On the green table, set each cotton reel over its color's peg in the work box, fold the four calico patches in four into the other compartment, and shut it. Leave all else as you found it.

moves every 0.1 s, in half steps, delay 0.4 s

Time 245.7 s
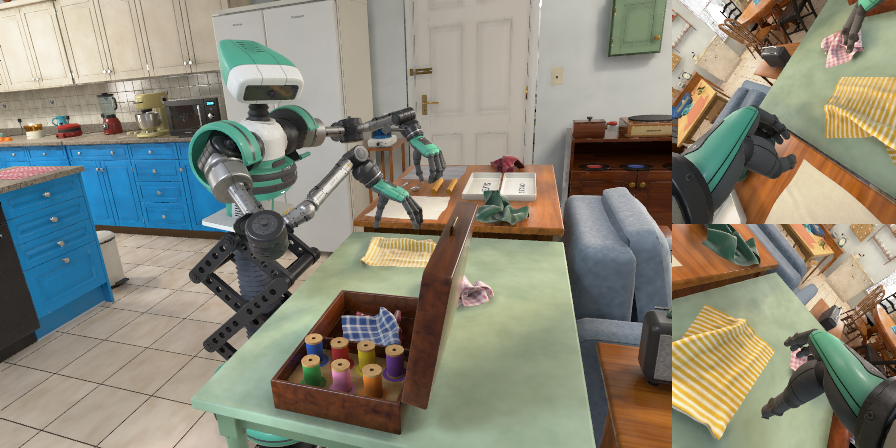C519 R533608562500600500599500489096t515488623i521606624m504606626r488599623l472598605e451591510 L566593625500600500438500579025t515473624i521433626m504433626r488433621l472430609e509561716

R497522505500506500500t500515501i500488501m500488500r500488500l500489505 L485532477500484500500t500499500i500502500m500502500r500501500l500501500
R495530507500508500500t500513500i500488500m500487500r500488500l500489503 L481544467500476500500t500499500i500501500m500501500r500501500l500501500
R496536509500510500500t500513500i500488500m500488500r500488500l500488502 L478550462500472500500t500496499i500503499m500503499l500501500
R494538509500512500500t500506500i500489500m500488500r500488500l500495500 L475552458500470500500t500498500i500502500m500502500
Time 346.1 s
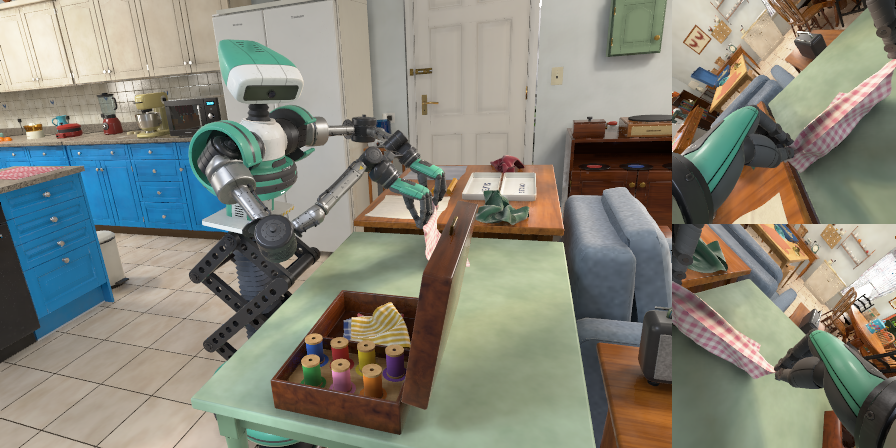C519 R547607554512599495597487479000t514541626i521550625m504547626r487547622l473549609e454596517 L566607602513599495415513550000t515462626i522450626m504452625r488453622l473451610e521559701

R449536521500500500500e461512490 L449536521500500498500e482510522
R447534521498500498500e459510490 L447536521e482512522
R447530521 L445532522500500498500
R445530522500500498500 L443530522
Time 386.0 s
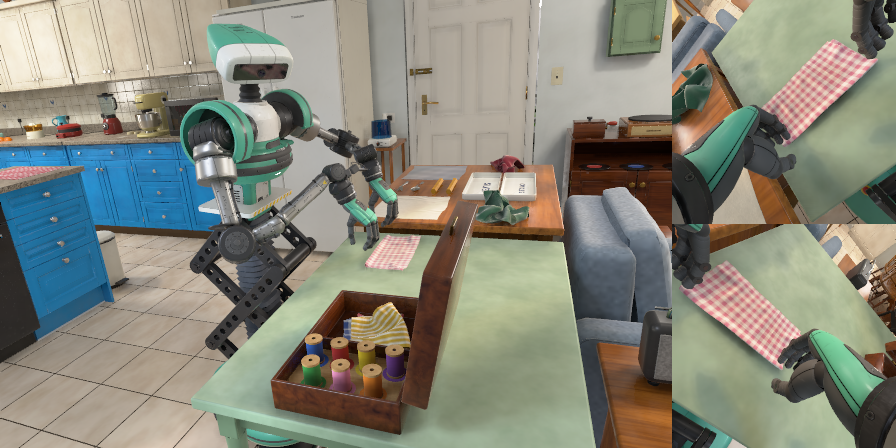C519 R506623571478597508595524478026t515526625i521567626m504567625r487567621l472570610e426604534 L524623618474596510418473551025t515473624i521433625m504433625r487433622l473431609e502572710

R509490504501484496500t500489500i500511500m500511500r500511500l500511500 L513480505498506498500t500511500i500489500m500489500r500489500l500489500
R515484505503474493500 L520470506498510498500l500493500e506476511
R520478506504468491500 L524464507496510499500l500497500
R522476506504466491500 L526460509495510497500
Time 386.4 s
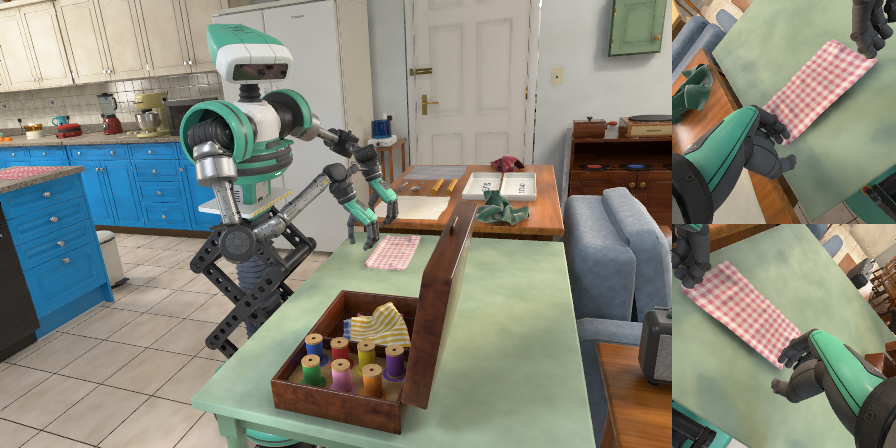C519 R506623571477597508595524479028t515525624i521568626m504568625r487569621l472571610e426604534 L524623618474596510418473551029t515475624i521432625m504431625r487431622l473429609e502572710

R522478508504464491500 L527460511495512497500
R520478508504464491500 L529458510495512497500
R520480508505464493500 L529460510495512497500
R522484508503464493500 L530462508497512497500
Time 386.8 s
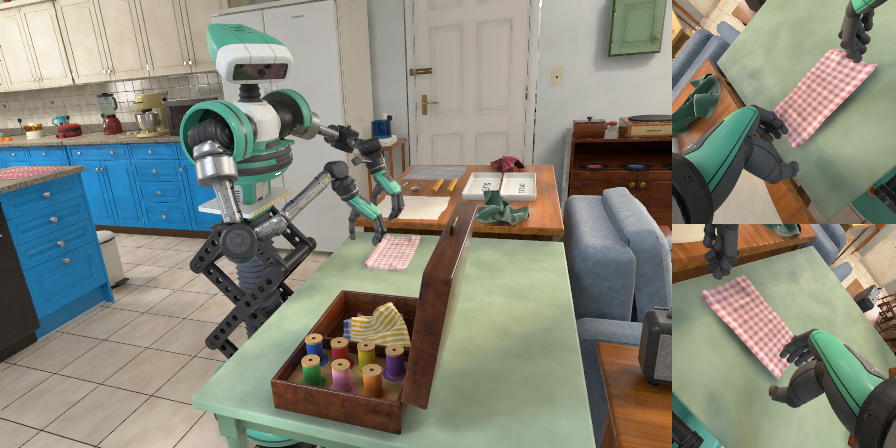C519 R510619572481598506598519498048t515516624i521578626m504578625r487578621l472581610e428603532 L529617619476597509421475557048t515484624i521422625m504422625r487421622l473420609e503568712

R524488509503464493500 L532464507497510497500
R522490510503464493500 L534466507495508495500
R522492510503464493500 L536466507494508493500
R523494512503464493500 L538470506496508493500
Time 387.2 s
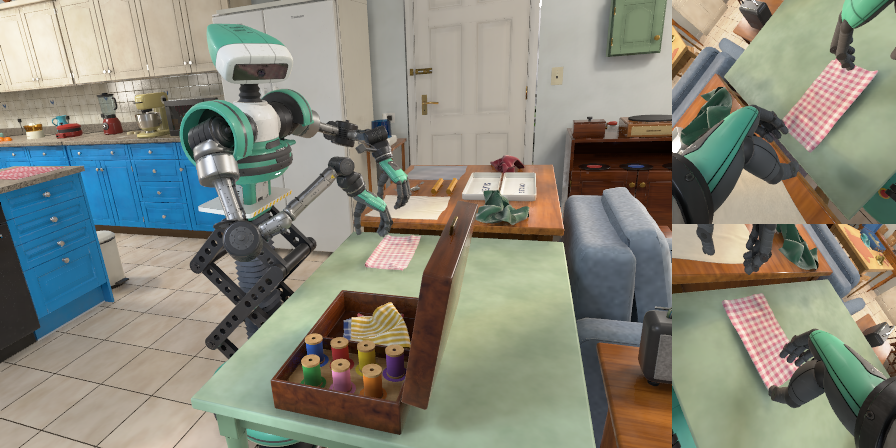C519 R515615574485599504596513525048t515515624i521578626m504578625r487579621l472581610e431600529 L535608621480598508426479564048t515484624i521422625m504422625r487421622l473420609e503564715

R525496511503464493500 L538472506496508493500
R525498511501464494500 L540474506496508493500
R525500511501464494500 L542476505496506493500
R525498511501464494500 L542476503496506491500
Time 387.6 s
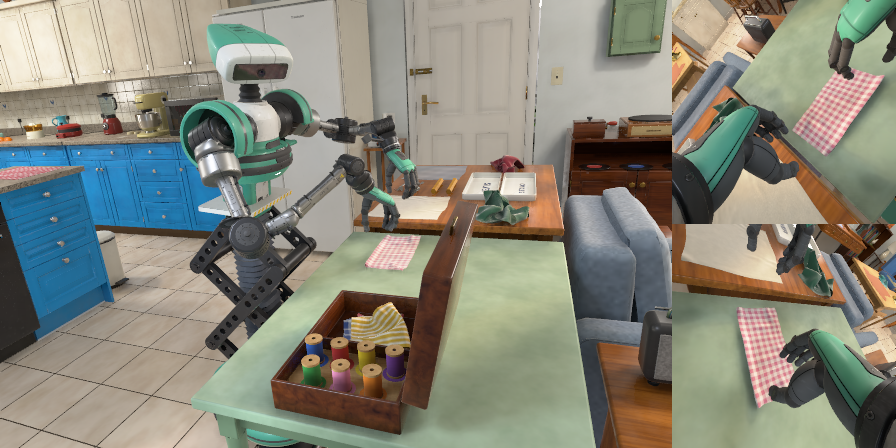C519 R520613576489599502587508549048t515515624i521578626m504578625r487579621l472581610e436598528 L542601623484599507430484570048t515484624i521422625m504422625r487421622l473420609e503561716

R525498511501464494500 L542476503494506491500
R523498513501464494500 L542476503494506491500
R523500512501466494500 L540476506496506491500
R522500510501468494500 L538478504496506493500
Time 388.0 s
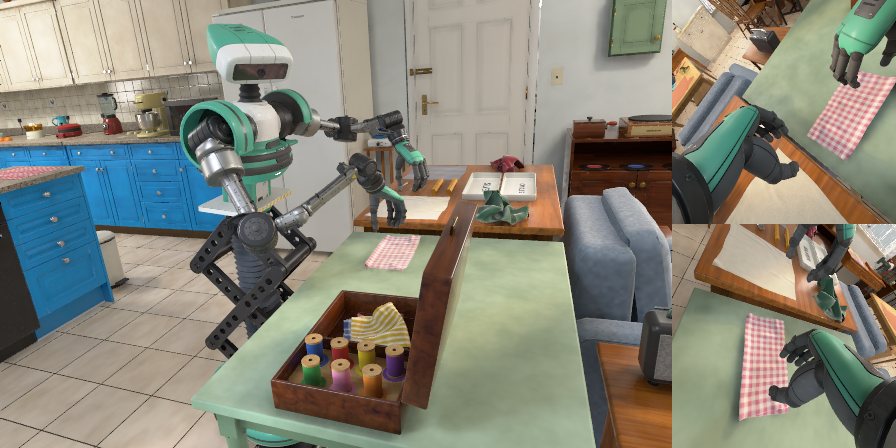C519 R525613578493600501571504570048t515515624i521578626m504578625r487579621l472581610e442595528 L551596624490599505433489573048t515484624i521422625m504422625r487421622l473420609e504560716

R520498508501470494500 L535480503496504493500
R516500507501476496500 L527484502497504495500
R511500506502484498500 L519488502499502496500
R505498503500492498500
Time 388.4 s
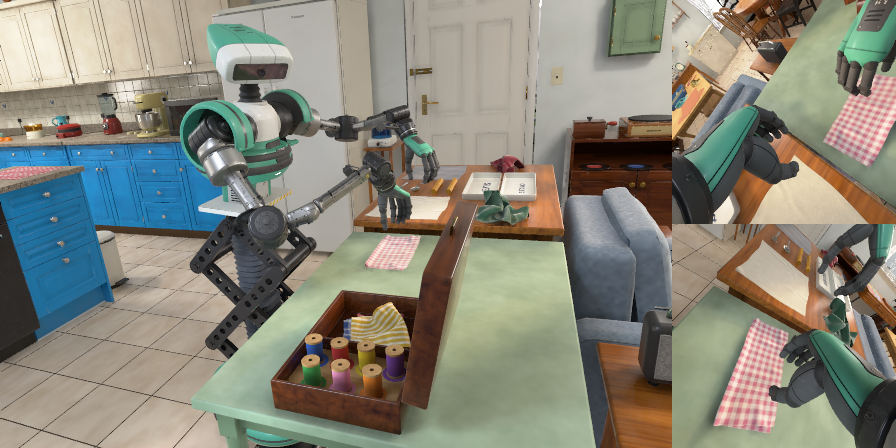C519 R531613581498600500551501586048t515515624i521578626m504578625r487579621l472581610e449592529 L560591625496600502436496577048t515484624i521422625m504422625r487421622l473420609e505559715

L502498500500500498500
R498500500500500500500
hold
R500500500
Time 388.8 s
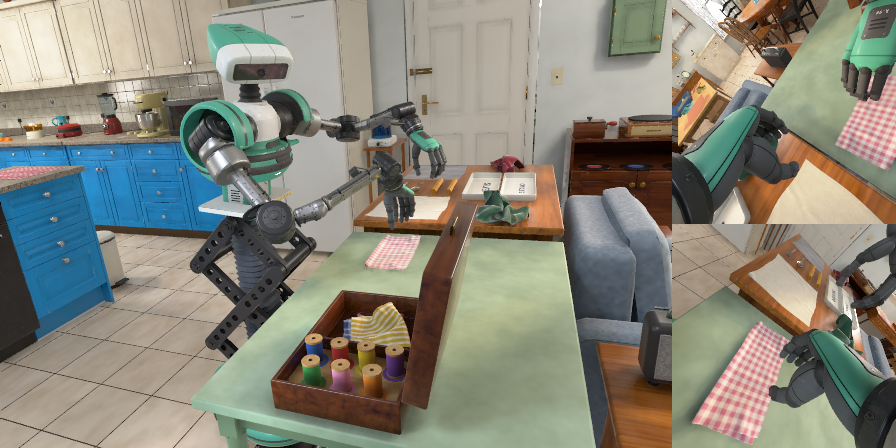C519 R534613582500600500537500593048t515515624i521578626m504578625r487579621l472581610e454590531 L566588625500600500438500578048t515484624i521422625m504422625r487421622l473420609e506559713

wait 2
R499512506
R501524512
R500538520502498500500
R501546524
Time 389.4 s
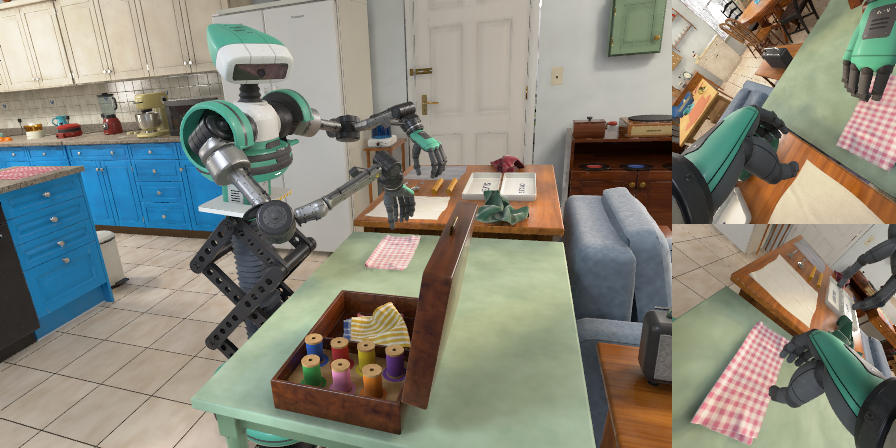C519 R534613582500600500537500593048t515515624i521578626m504578625r487579621l472581610e454590531 L566588625500600500438500578048t515484624i521422625m504422625r487421622l473420609e506559713

R501554522502498500500
R502556518
R500552510
R499546506500498498500
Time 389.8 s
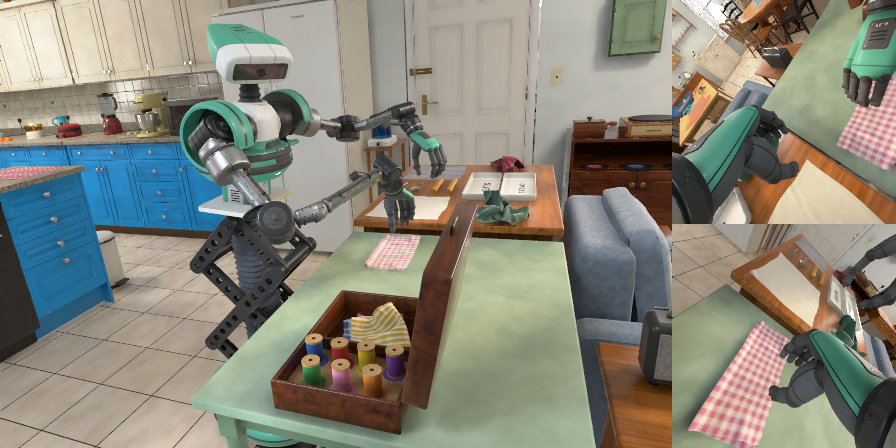C519 R534618584500600501536499593048t515515624i521578626m504578625r487579621l472581610e453591533 L566588625500600500438500578048t515484624i521422625m504422625r487421622l473420609e506559714

R500536500
R500526500
hold
R500504500
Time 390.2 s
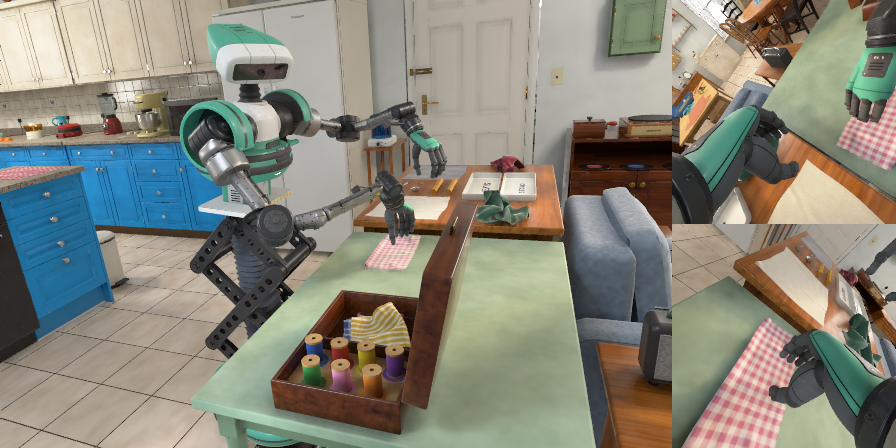C519 R534629588500600502535498594048t515515624i521578626m504578625r487579621l472581610e452594536 L566588625500600500438500578048t515484624i521422625m504422625r487421622l473420609e506559713

hold
hold
hold
R498502500
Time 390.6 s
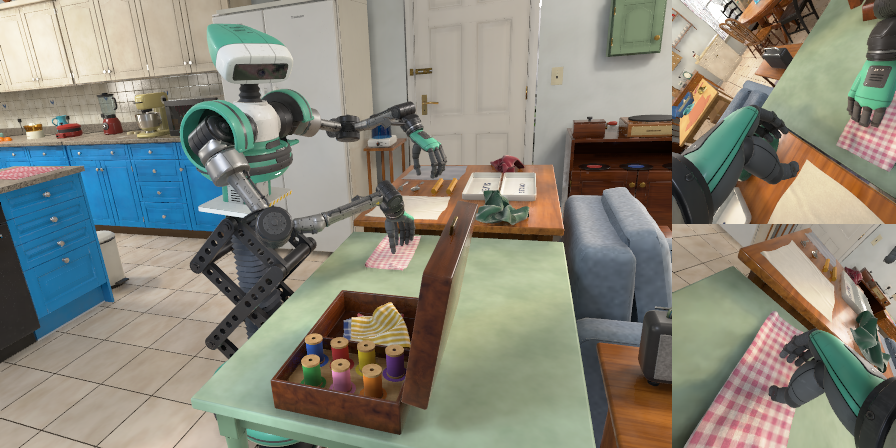C519 R534635588501600501535498594048t515515624i521578626m504578625r487579621l472581610e451595537 L566588625500600500438500578048t515484624i521422625m504422625r487421622l473420609e506559713

R498504500
R500506500
R500506500
R500508500
R500508500
R500506500
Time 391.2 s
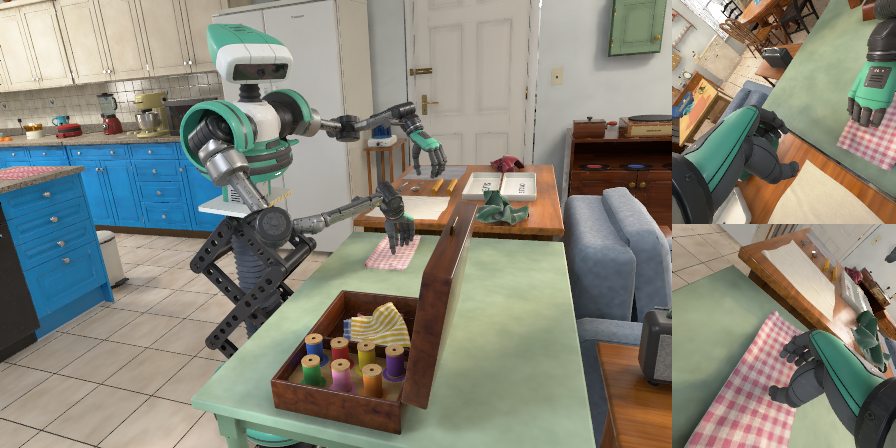C519 R534636588501600501535498594048t515515624i521578626m504578625r487579621l472581610e451595537 L566588625500600500438500578048t515484624i521422625m504422625r487421622l473420609e506559713

R500506500
R500508500
hold
R498506500
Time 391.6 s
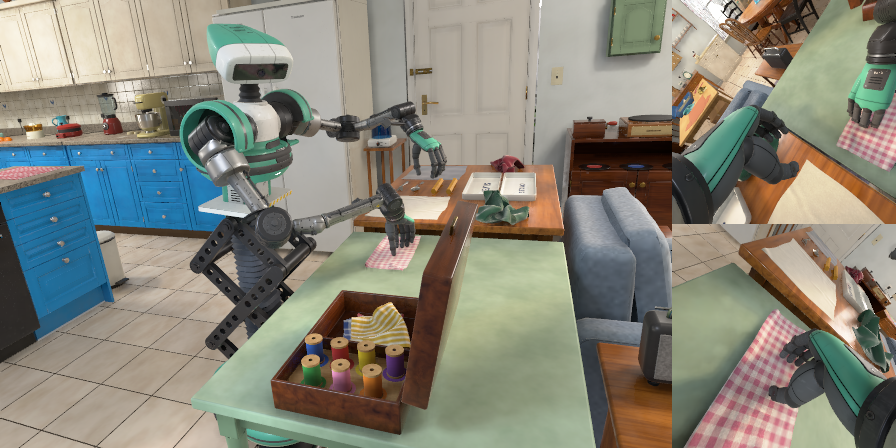C519 R534637588501600501535498594048t515515624i521578626m504578625r487579621l472581610e450595537 L566588625500600500438500578048t515484624i521422625m504422625r487421622l473420609e506559713

Rt500501500
Ri500500499
R500506498
hold
Rm501500500
Rt500501500i500500501
hold
Rt500503500i500498500m500497500r500497500l500499500
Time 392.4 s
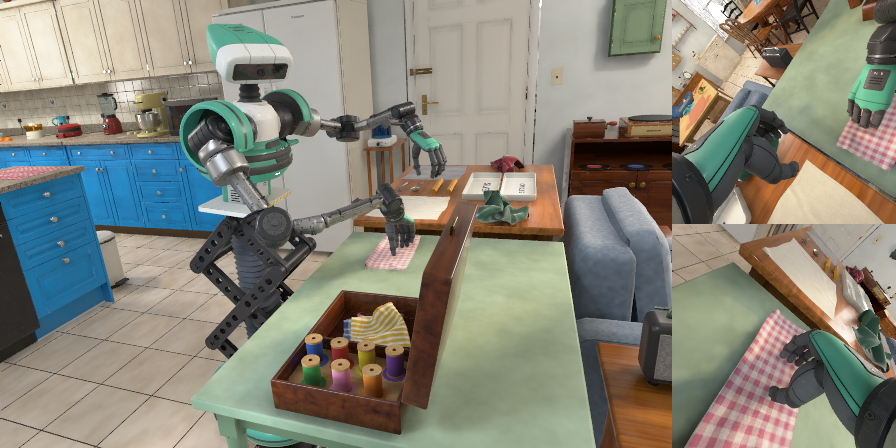C519 R534637588501600501535499594048t515515624i521578625m504578625r487579621l472581610e451595537 L566588625500600500438500578048t515484624i521422625m504422625r487421622l473420609e506559713

Rt500505500i500495500m500495500r500495500l500496500
R498506500498500502500i500495500r500495500
Ri500495500m500495500r500495500l500496500
Rt500504500i500495500m500495500r500495500l500496500
R500508498500500500500t500504500i500495500m500495500r500495500l500496500
Rt500504500i500495500m500495500r500495500l500496500
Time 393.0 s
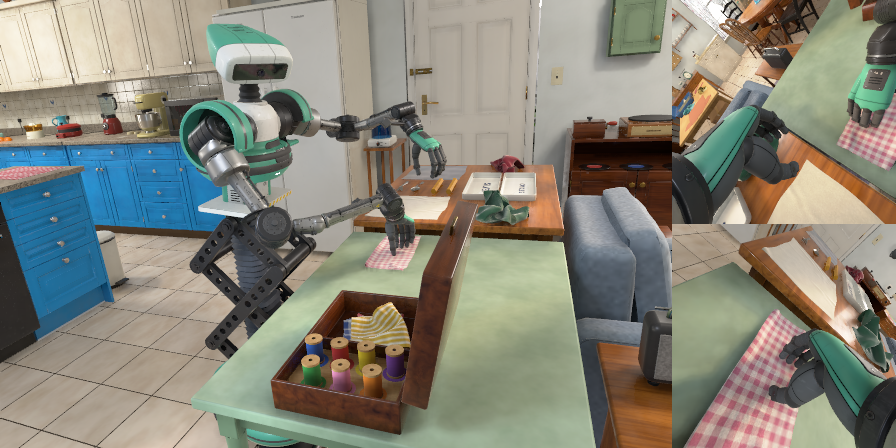C519 R534637588501600501535499594044t515516624i521575625m504575625r487575622l472578610e451595537 L566588625500600500438500578048t515484624i521422625m504422625r487421622l473420609e506559713

Rt500505500i500495500m500495500r500495500l500495500
Rt500505500i500495500m500495500r500495500l500495500
R498506500t500505500i500495500m500495500r500495500l501494500
Rt500506500i500494500m500495500r500495500l501494500
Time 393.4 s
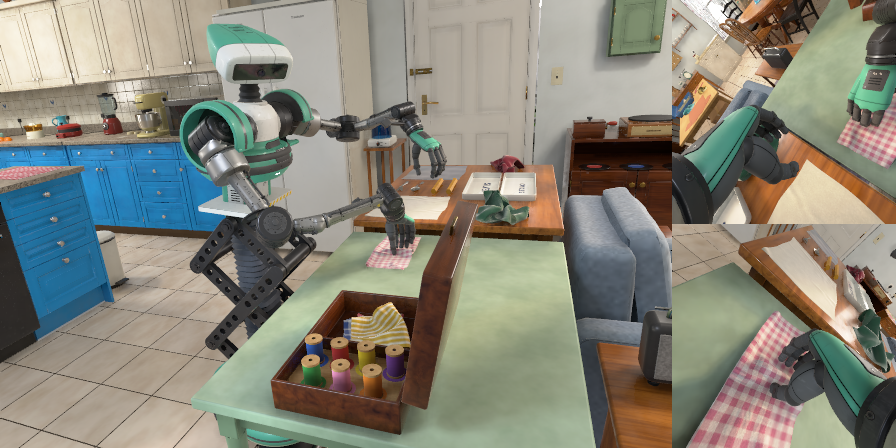C519 R534637589501600501535499594034t515520624i521570625m504569625r487569622l472573610e451595537 L566588625500600500438500578048t515484624i521422625m504422625r487421622l473420609e506559714

Rt500506500i500494500m500495500r500495500l500494500
R498508498t500506500i500494500m500495500r500495500l500494500
Rt500507500i500494500m500495500r500495500l500494500
Rt500507500i500494500m500495500r500495500l500494500
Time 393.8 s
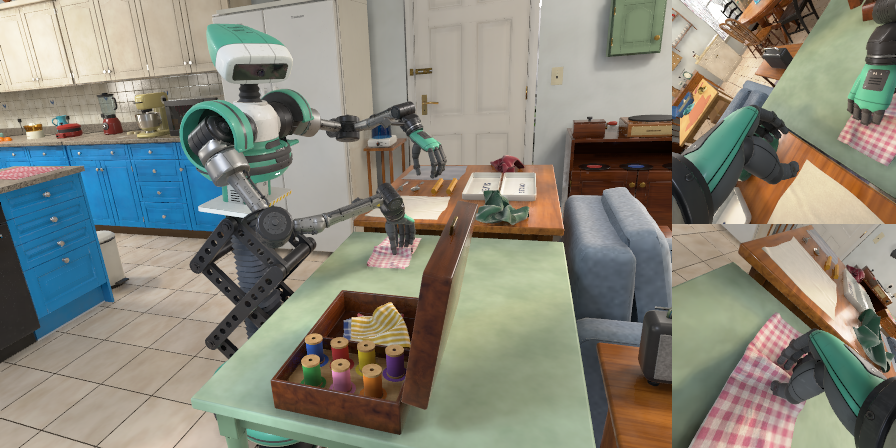C519 R534637589501600501535499594025t515524625i521564626m504563625r487562622l472567610e451595537 L566588625500600500438500578048t515484624i521422625m504422625r487421622l473420609e506559713

R500506498t500507500i500493500m500495500r500495500l500494500
Rt500508499i500493499m500495499r500495500l500494500
Rt500508499i500492498m500494499r500494500l500494499
Rt500507499m500495500r500495500l500495499
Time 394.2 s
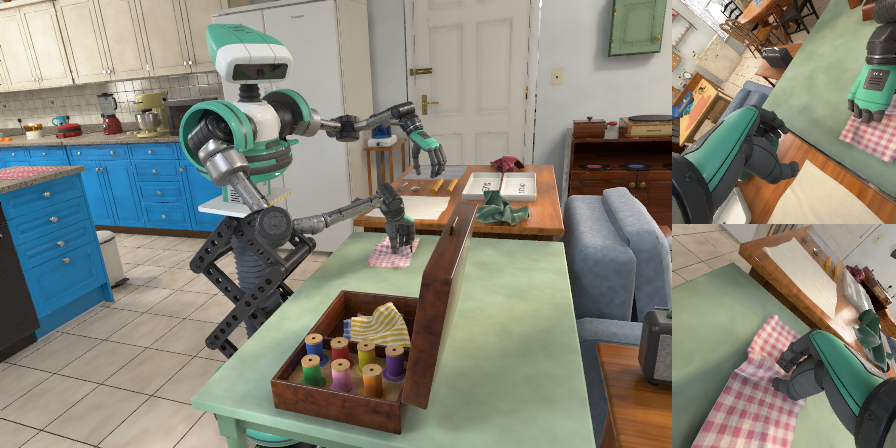C519 R534637589501600501535499594012t515530625i521558626m504556625r487556622l472559610e451595537 L565588625500600500438500578048t515484624i521422625m504422625r487421622l473420609e506559713

R498508500t500502499i500496499m500495500
Rt501507498i500497499m500499499
R498506500t501513496i500495498m500498498
R498506498t502516496i499494498m500497498
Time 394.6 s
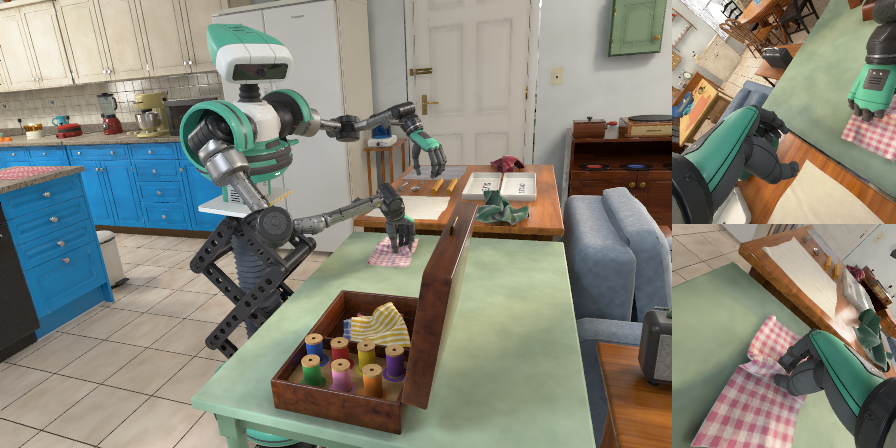C519 R534637588501600500535499594000t515535625i521550625m504551626r487549622l472551609e451595537 L566588625500600500438500578048t515484624i521422625m504422625r487421622l473420609e506559713

hold
hold
Rt502515495
hold
R500506500
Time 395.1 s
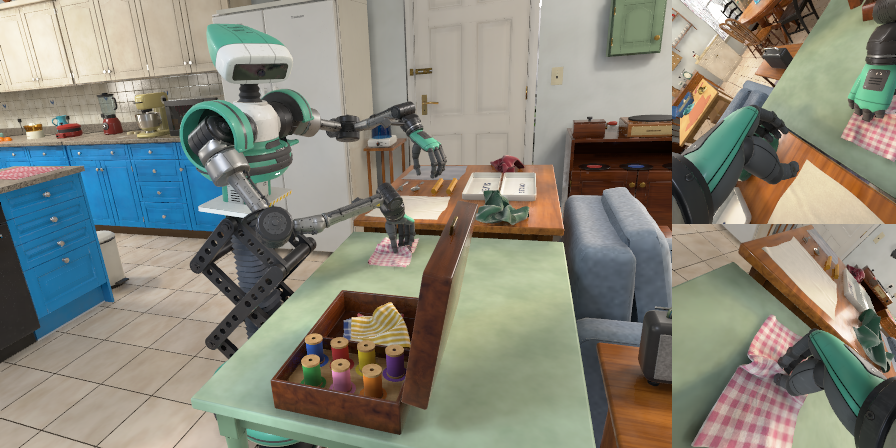C519 R534637588501600500535499594000t515536625i521550625m504551626r487547622l472549609e451595537 L566588625500600500438500578048t515484624i521422625m504422625r487421622l473420609e506559713

R500496500
R498486500
R500470500i500493497
R500458498
R500452498
R500454500
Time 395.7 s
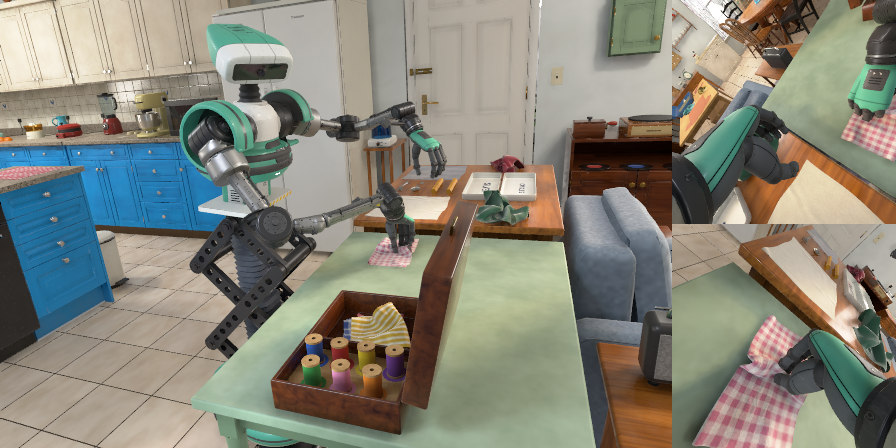C519 R534637589500600500535500594000t514536625i521550625m504550626r487547622l472549609e451595537 L566588625500600500438500578048t515484624i521422625m504422625r487421622l473420609e506559713

R500454502
R500454500
R500452500
R500454500
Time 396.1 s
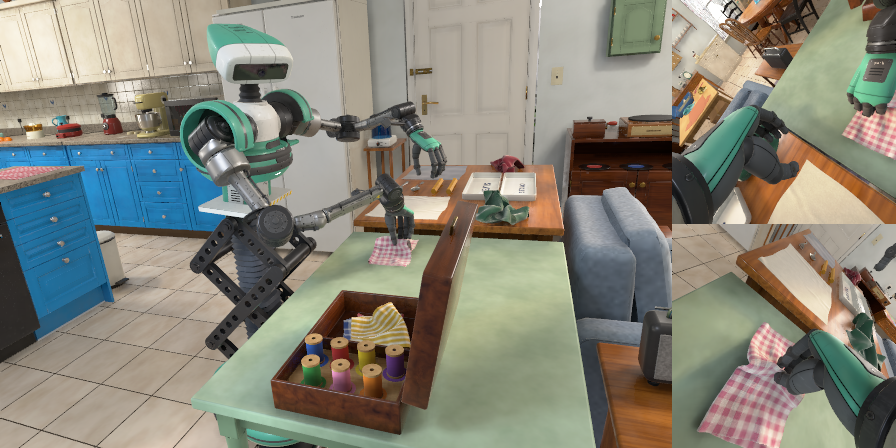C519 R534629588501600500535500594000t515538625i522551626m504549625r487547622l472549609e452594536 L566588625500600500438500578048t515484624i521422625m504422625r487421622l473420609e506559714

R498454500
R500454500
R500454500
R500454500
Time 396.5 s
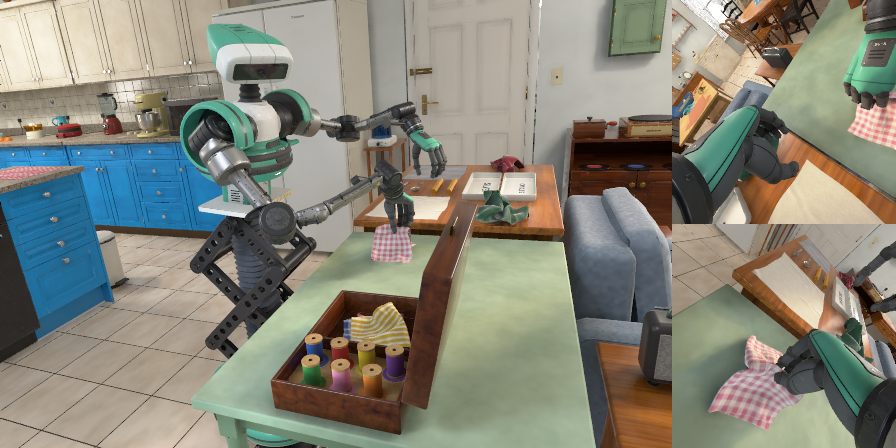C519 R534620588501600500535499594000t515538625i522551626m504549625r487547622l472549609e454592535 L566588625500600500438500578048t515484624i521422625m504422625r487421622l473420609e506559713

R500458500
R500464500
R498470500
R498478500
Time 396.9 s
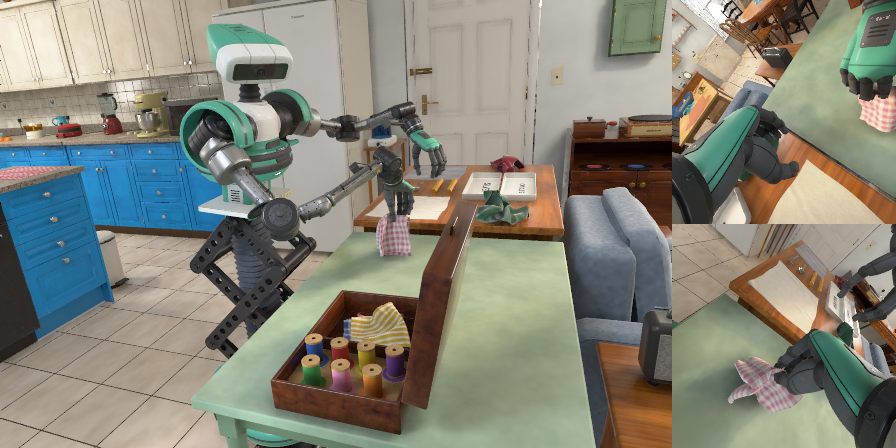C519 R534610588501600500535499594000t515538625i522551626m504549625r487547622l472549609e457589534 L566588625500600500438500578048t515484624i521422625m504422625r487421622l473420609e506559713

hold
hold
hold
hold
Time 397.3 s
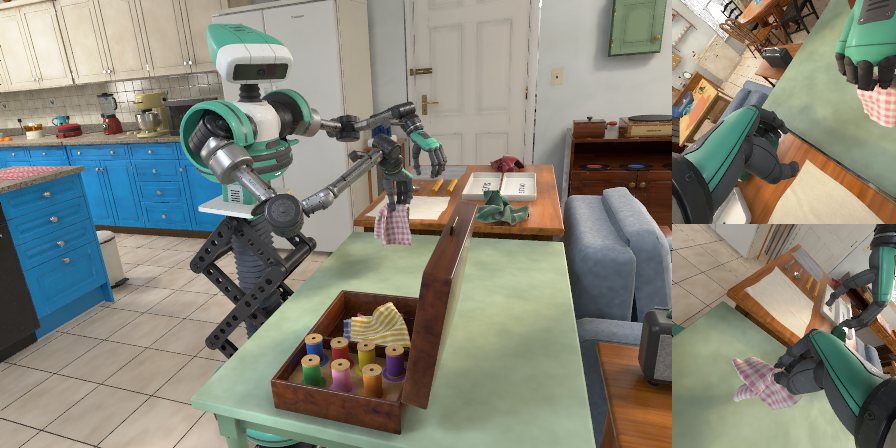C519 R534602588501600500535499594000t515538625i522551626m504549625r487547622l472549609e459587533 L566588625500600500438500578048t515484624i521422625m504422625r487421622l473420609e506559713

hold
hold
R500498500
hold
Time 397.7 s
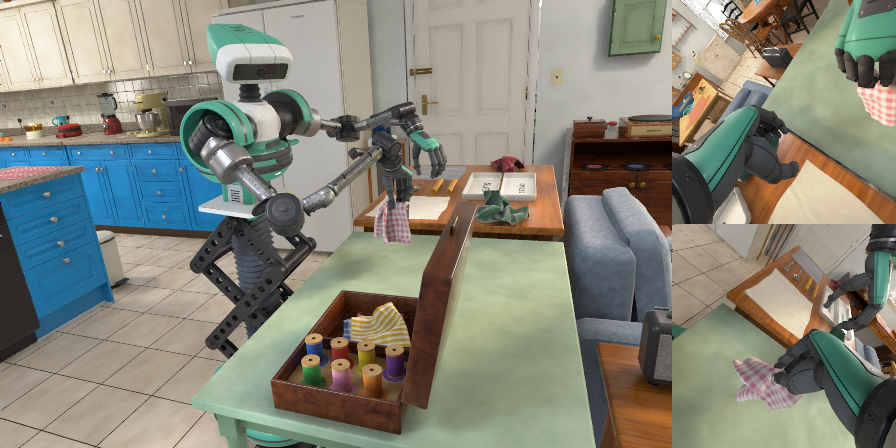C519 R534601588500600500535499594000t515538625i522551626m504549625r487547622l472549609e460586533 L566588625500600500438500578048t515484624i521422625m504422625r487421622l473420609e506559713

hold
hold
hold
hold
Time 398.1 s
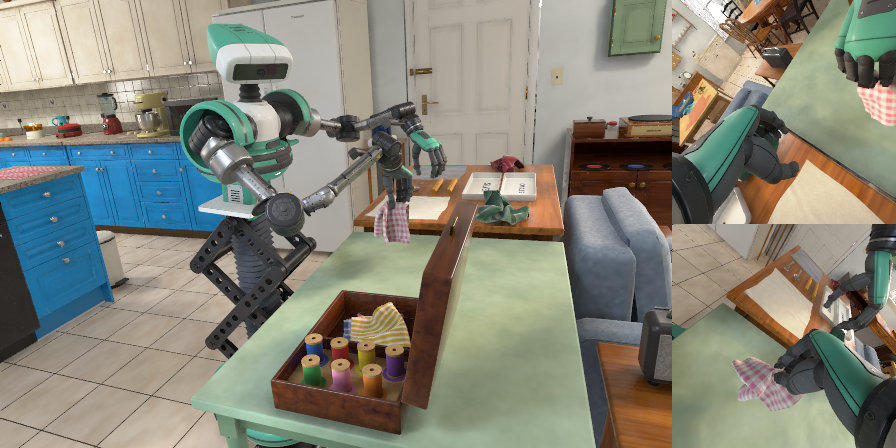C519 R534601588500600500535499594000t515538625i522551626m504549625r487547622l472549609e460586533 L566588625500600500438500578048t515484624i521422625m504422625r487421622l473420609e506559713

hold
hold
hold
hold
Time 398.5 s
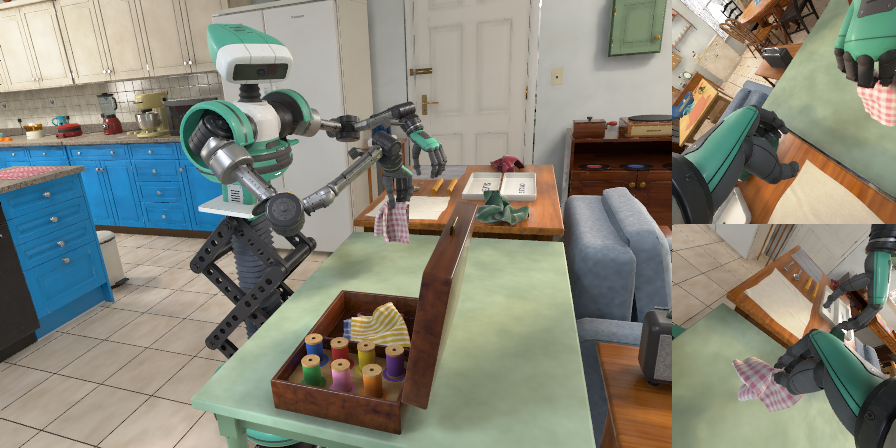C519 R534601588500600500535499594000t515538625i522551626m504549625r487547622l472549609e460586533 L566588625500600500438500578048t515484624i521422625m504422625r487421622l473420609e506559713

hold
B500497500
B500489500
B500478500
B500466500
B500456500
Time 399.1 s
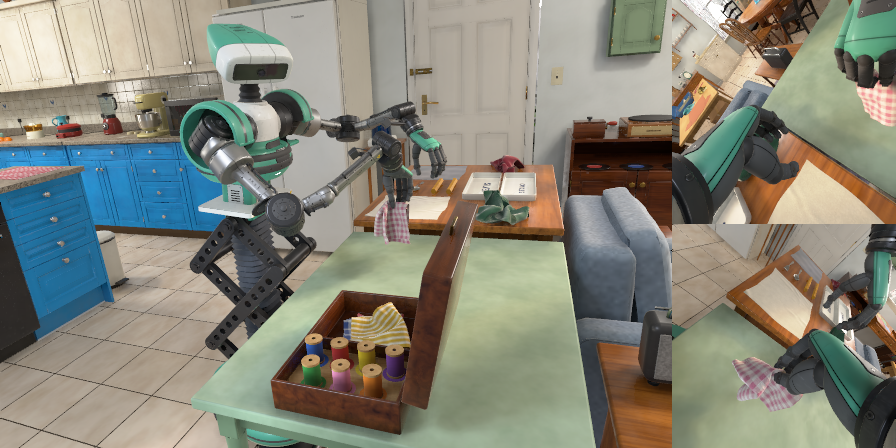C519 R534601588500600500535499594000t515538625i522551626m504549625r487547622l472549609e460586533 L566588625500600500438500578048t515484624i521422625m504422625r487421622l473420609e506559713

B500448500
B500443500
B500439500
B500438501
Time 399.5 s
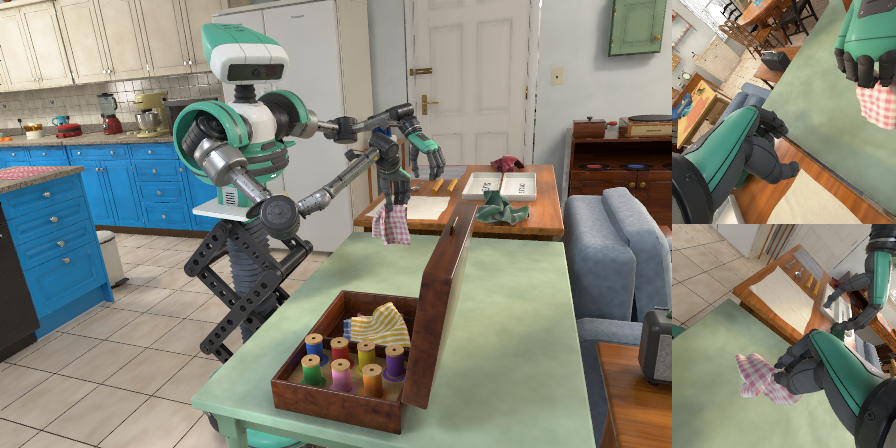C519 R531601579500600500535500594000t515538625i522551626m504549625r487547622l472549609e457586526 L562589616500600500438500578048t515484624i521422625m504422625r487421622l473420609e503559706

B500438501
B500440500
B500445500
R500500502 B500452500
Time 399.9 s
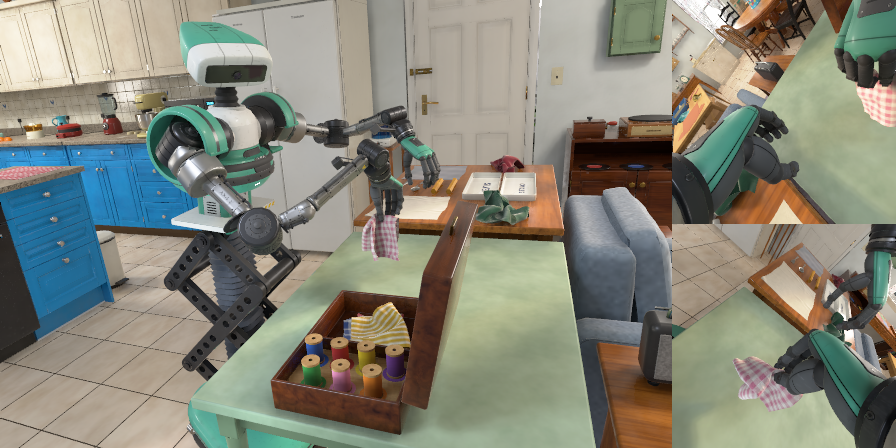C519 R521601556500600500535500594000t515538625i522551626m504549625r487547622l472549609e448586504 L553588592500600500438500578048t515484624i521422625m504422625r487421622l473420609e495559684

B500460500
B500470500
B500481500
B500492500
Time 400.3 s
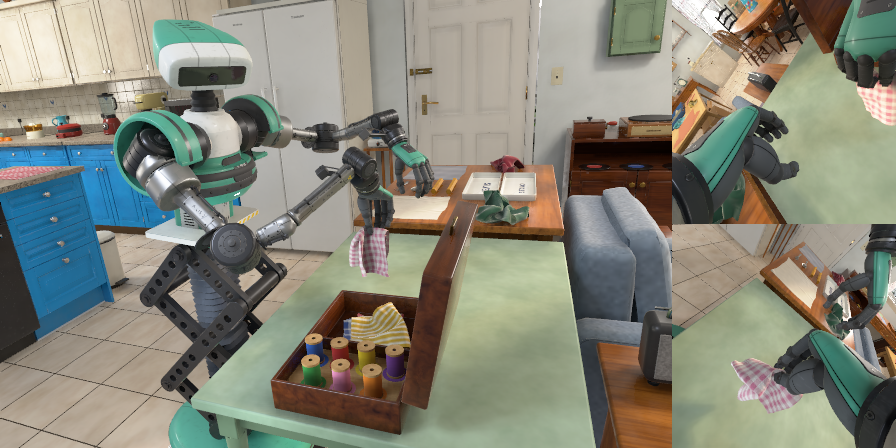C519 R512601533501600501534499594000t515538625i522551626m504549625r487547622l472549609e439586480 L544588569500600500437500578048t515484624i521422625m504422625r487421622l473420609e486559661

hold
hold
L501500504
hold
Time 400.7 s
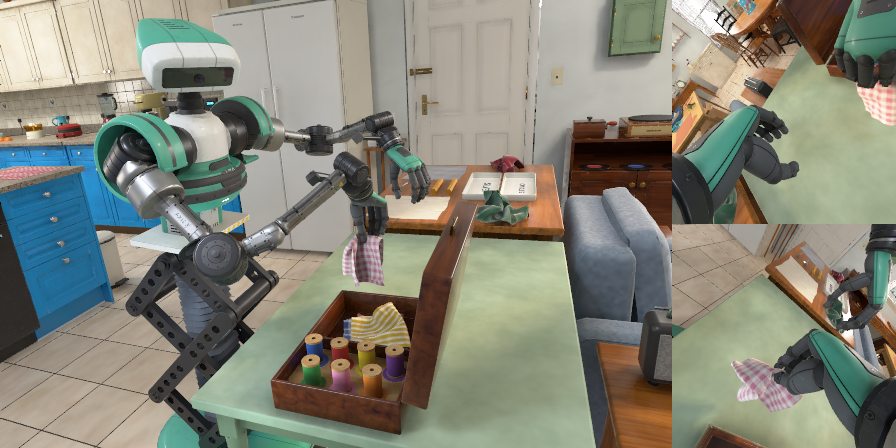C519 R508601522501600501535499594000t515538625i522551626m504549625r487547622l472549609e434586468 L540588558500600500438500578048t515484624i521422625m504422625r487421622l473420609e481559648

hold
hold
hold
hold
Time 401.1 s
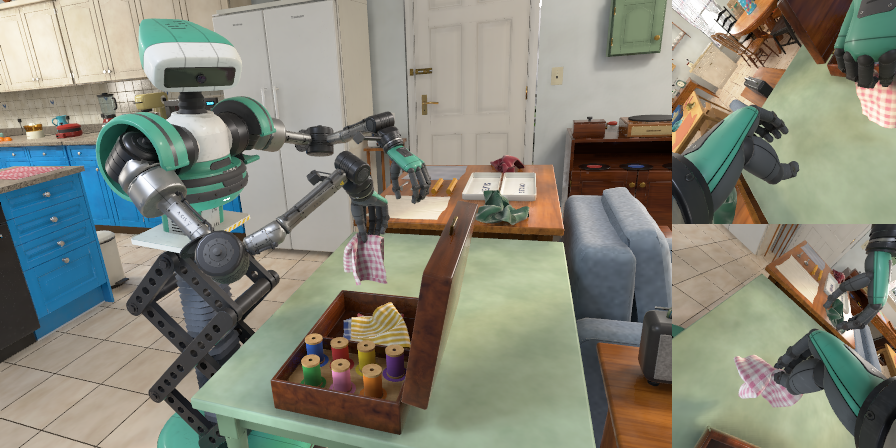C519 R509601523500600500534500594000t515538625i522551626m504549625r487547622l472549609e434586468 L540588560500600500437500578048t515484624i521422625m504422625r487421622l473420609e481559648

hold
R507500492
R515502485500502500500
R524504477
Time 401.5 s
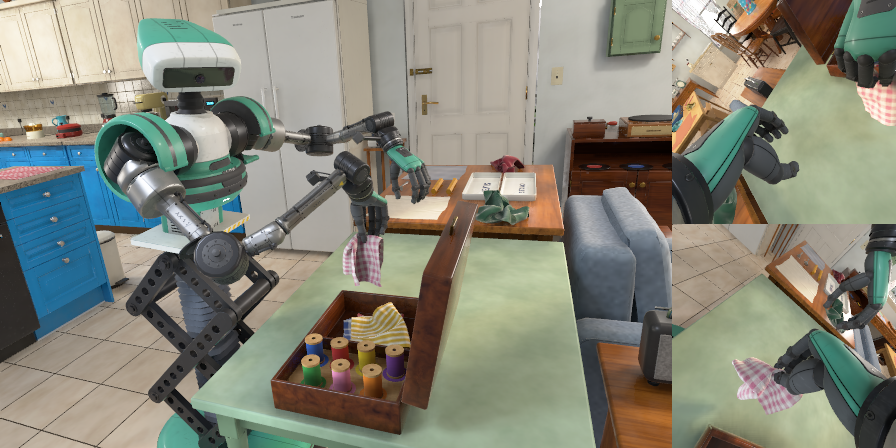C519 R509601523500600500534499594000t515538625i522551626m504549625r487547622l472549609e434586468 L540588559500600500437500578048t515484624i521422625m504422625r487421622l473420609e480559648

R529506473500504500500
R533506471
R533506471500504500500
R530508469
